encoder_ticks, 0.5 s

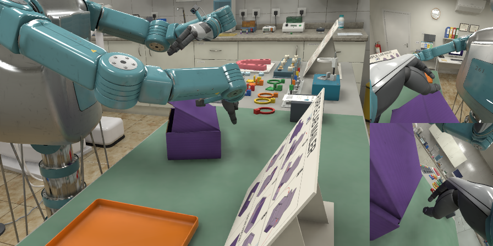R joints 68 25 -73 64 117 -47 -76, 570 -39 945, 18 33 -93, 5 94 34, 10, tips 15 29 124, 15 64 126, 6 44 74. L joints 71 13 -52 66 128 -96 -21, 394 -2 1141, -79 -18 -58, -2 96 -28, 10, tips 16 -29 125, 16 -65 125, 6 -43 74. Torso joints 360. Base. Camera 468 -1057 1300, -4 94 -34, 100 3 -5
2819,2336,1217,2775,3378,1517,1179,10,15,29,124,15,64,126,6,44,74,2851,2196,1456,2798,3499,958,1806,10,16,-29,125,16,-65,125,6,-43,74,360,0,0,2048

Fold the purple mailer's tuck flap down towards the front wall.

2790,2268,1200,2755,3335,1576,1200,10,15,30,124,15,64,126,6,44,74,2853,2223,1393,2871,3474,943,1964,10,16,-29,125,16,-64,125,6,-43,73,360,0,0,2048
